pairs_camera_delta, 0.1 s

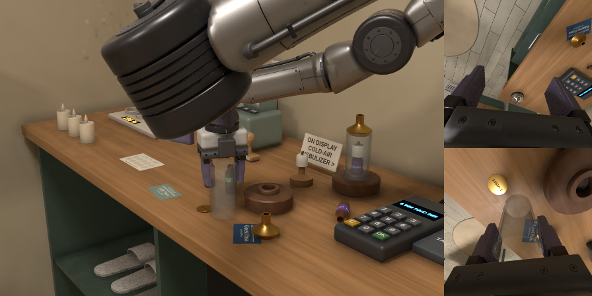R 2 59 1196, 2 95 31, 97 -9 22, 57. L -28 -33 852, 1 95 31, 55 -27 79, 94. Base. Camera 1420, -1 -95 -31

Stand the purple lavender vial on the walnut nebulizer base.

R: position x=+0 y=+7 z=+3 rotation rx=+0.0 ry=-0.1 rz=+0.2 grip=-6 | L: position x=+0 y=+0 z=+0 rotation rx=+0.0 ry=+0.0 rz=-0.1 | base forward=+0 left=+0 turn_left=+0.0
